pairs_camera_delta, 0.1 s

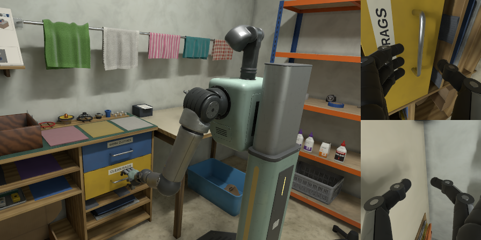R 58 -102 1715, -62 10 78, -17 -98 0, 31, tips 0 -25 145, 23 102 129, 0 24 147, -23 103 129. L -326 363 1473, -61 26 75, 28 96 -10, 54, tips 0 37 145, 23 -35 147, 0 -35 147, -23 -35 147. Base. Camera 1286, 6 -96 -29

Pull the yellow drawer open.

R: position x=+0 y=+0 z=+0 grip=-1 thumb thumb_x=+0 thumb_y=+0 thumb_z=+0 index index_x=+0 index_y=+0 index_z=+0 middle middle_x=+0 middle_y=+0 middle_z=+0 ring ring_x=+0 ring_y=+0 ring_z=+0 | L: position x=-3 y=+1 z=+5 rotation rx=+0.6 ry=-0.2 rz=+0.7 grip=-7 thumb thumb_x=+0 thumb_y=-3 thumb_z=+0 index index_x=+0 index_y=+3 index_z=+0 middle middle_x=+0 middle_y=+4 middle_z=+0 ring ring_x=+0 ring_y=+3 ring_z=+0 | base forward=+0 left=+0 turn_left=+0.0
